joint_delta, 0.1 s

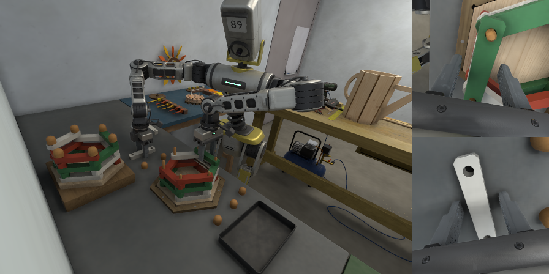R joints 90 56 -112 105 -96 69 -115, 418 -265 13, 0 0 -100, 24 97 0, 50. L joints 105 22 -110 110 99 -72 -19, 371 46 107, 0 0 -100, 97 -24 0, 50. Torso joints 433. Base. Camera 956 367 553, -76 -43 -48, -53 84 9

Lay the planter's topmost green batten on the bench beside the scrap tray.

L500500500500500500500450 B500500500
